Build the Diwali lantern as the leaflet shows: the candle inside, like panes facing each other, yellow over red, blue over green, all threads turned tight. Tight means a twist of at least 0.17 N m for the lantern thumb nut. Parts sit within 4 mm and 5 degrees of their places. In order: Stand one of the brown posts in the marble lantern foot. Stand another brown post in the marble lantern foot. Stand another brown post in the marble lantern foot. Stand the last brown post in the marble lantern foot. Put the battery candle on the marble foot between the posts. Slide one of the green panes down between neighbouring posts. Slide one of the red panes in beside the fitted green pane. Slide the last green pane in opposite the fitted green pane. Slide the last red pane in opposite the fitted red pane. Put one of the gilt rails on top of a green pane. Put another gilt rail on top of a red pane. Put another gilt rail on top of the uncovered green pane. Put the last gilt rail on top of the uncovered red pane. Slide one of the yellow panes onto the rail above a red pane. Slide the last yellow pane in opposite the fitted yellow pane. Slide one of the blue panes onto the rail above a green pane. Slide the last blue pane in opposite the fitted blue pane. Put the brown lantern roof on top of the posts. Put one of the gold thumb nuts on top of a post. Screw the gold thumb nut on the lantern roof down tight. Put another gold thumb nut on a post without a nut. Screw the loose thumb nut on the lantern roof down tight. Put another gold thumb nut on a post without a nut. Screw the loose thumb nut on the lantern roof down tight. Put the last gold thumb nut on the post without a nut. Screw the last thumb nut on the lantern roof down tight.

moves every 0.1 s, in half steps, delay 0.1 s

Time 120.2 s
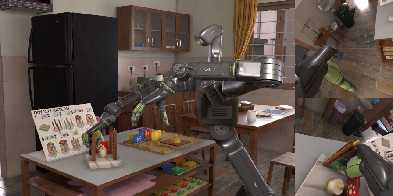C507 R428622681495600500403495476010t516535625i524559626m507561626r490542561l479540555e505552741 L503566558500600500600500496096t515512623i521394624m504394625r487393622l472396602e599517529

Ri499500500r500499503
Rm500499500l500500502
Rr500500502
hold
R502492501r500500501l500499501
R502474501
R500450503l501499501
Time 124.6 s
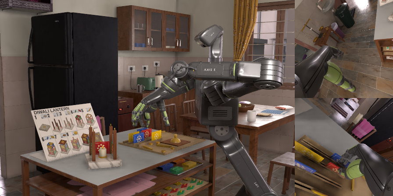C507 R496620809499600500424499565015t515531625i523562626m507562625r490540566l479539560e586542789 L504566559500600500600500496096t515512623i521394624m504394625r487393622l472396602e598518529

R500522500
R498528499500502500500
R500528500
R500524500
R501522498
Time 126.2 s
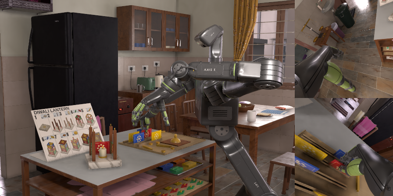C507 R496628809499600500425499566000t515538625i524554627m507554626r490540566l479539560e582542790 L504566559500600500600500496096t515512623i521394624m504394625r487393622l472396602e598518529

R498432499i499498498l501500497
R492418480500488500500t502513497i500499499m500495499r500500497e532502496 Le498500499
R481414447499470502500t502512497r500500497l501501497e528506496
R470420419499456502500i500499499
R464432403499446502500i500499499m499495497r500500497
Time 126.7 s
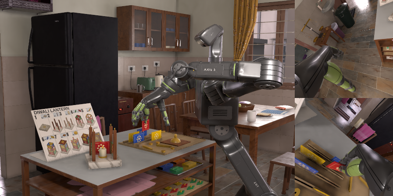C507 R494609804498600499418499558000t514538625i523550626m507554626r490540562l479539556e589542789 L504566559500600500600500496096t515512623i521394624m504394625r487393622l472396602e598518529

R461438393499440502500t503512496i500499499r500500497l500500498
R459442389499440502500
R459446389499440502500r500501498l500500498
R459448389499438502500
R458452388498436503500
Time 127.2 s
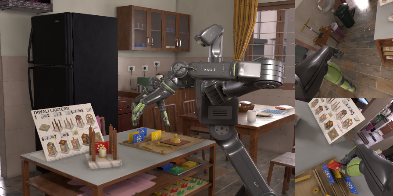C507 R484593776497600498400497507000t514538625i524550626m506553625r490540558l479540553e584541789 L504566559500600500600500496096t515512623i521394624m504394625r487393622l472396602e598518529

R458456388498436503500r499501499l500501499
R458458388499436502500
R459462386499436502500e411482487
R457466385498436503500r500501499l500501499e407478482
R457470385498438503500e397480472
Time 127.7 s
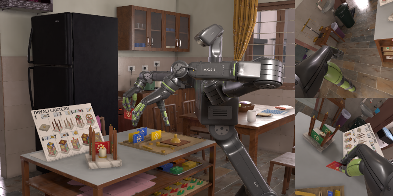C507 R473581745497600496414495449000t514538625i524550626m506553625r490541557l478541552e564538789 L504566559500600500600500496096t515512623i521394624m504394625r487393622l472396602e598518529

R459474386500438503500e394484463
R460480387500436503500e394484453
R459484386498436503500
R459486386498436503500
R459490386498436503500
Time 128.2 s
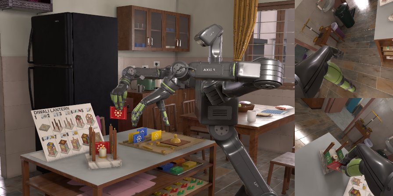C507 R461575713497600494458494409000t514538625i524550626m506553625r490542556l478542551e534533777 L503566559500600500600500496096t515512623i521394624m504394625r487393622l472396602e598518529

R460494387498438503500
R461498390499438504500e404500381
R463502394499440504500 Le502496501
R474510417500454503500
R487524453500474503500
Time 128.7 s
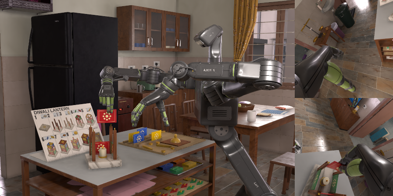C507 R450574682499600492516492402000t514538625i524550626m506553625r490542556l478542551e507534747 L503566558500600500600500496096t515512623i521394624m504394625r487393622l472396602e598518529

R495528486500490503500
R500512503499498502500
R502500504
hold
hold
